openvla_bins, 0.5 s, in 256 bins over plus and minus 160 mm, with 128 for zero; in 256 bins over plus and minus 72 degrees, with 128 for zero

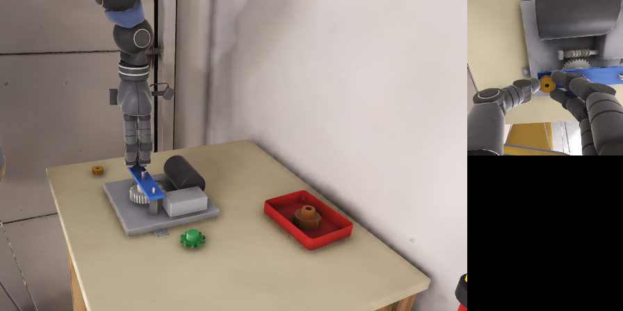R -219 0 961, -9 90 43, 34 43 -83, 15, tips 0 -19 176, 15 18 177, -15 18 177. Camera 1371, 8 -90 -43

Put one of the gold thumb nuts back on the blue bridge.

131 128 128 120 211 168 0 128 128 128 128 128 128 128 128 128
